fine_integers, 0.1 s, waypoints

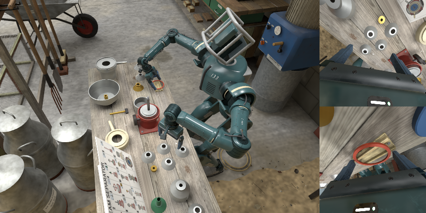R 348 -329 749, -44 25 -86, -50 -86 0, 110. L 441 300 933, 2 0 -100, 57 -82 1, 110. Base. Camera 654 885 1854, -18 -65 -74, -97 25 1
34782,-32901,74934,-28067,7586,7617,10968,44132,30017,93280,29887,9448,236,11000,0,0,0

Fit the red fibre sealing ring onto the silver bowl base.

34745,-32885,74782,-28083,7513,7541,9868,44155,29997,93277,29909,9396,168,11000,-55,6,-1
